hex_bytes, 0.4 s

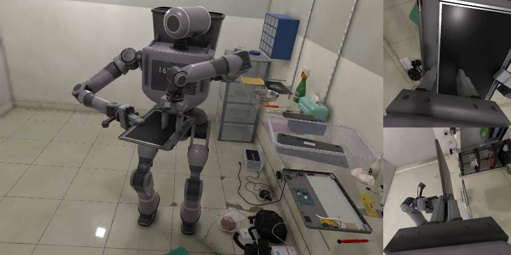R -156 535 1054, 68 -9 -72, 10 99 -3, 11. L -31 519 1015, -4 100 5, -91 -6 41, 49. Camera 645, 4 45 89, 100 -9 0

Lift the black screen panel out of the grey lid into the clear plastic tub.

800800800800800800FFF8288828078008008007DA
